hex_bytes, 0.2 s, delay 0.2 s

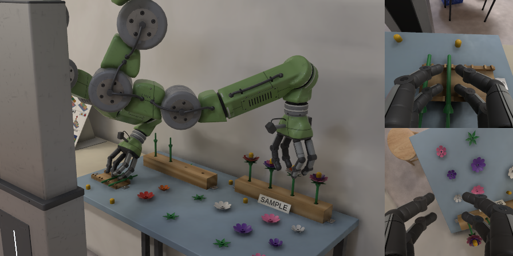R 268 439 1097, 0 100 0, -50 0 87, 43, tips 18 -30 147, 18 29 146, -18 29 146, -18 -29 146. L -280 638 1520, -48 70 -53, -74 0 67, 18, tips 18 17 147, 18 -17 147, -18 -17 147, -18 17 147. Base. Camera 1453, 0 29 96, 100 -1 0

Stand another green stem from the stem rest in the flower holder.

800800800800800800A90800800800800800800800800800800800800800800800800800800FFF8007D78008008428018008328008007C6802800800800
